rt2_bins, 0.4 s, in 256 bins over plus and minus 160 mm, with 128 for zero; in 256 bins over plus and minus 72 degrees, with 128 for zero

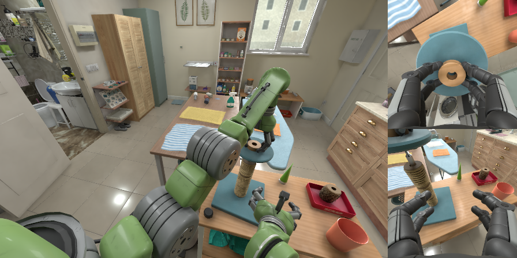R 458 -139 272, 83 -24 -50, -28 -96 0, 80, tips 19 -48 147, 18 48 146, -18 48 146, -18 -48 146. L 629 -58 367, 0 0 -100, -38 -93 0, 33, tips 19 24 146, 18 -26 146, -18 -25 146, -18 24 146. Camera 118 28 749, 79 27 -56, 33 -95 0

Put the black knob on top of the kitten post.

0 128 128 128 128 128 128 94 128 128 128 128 128 128 128 128 128 128 128 128 128 128 115 128 128 128 218 128 128 128 128 128 128 128 128 128 128 128 128
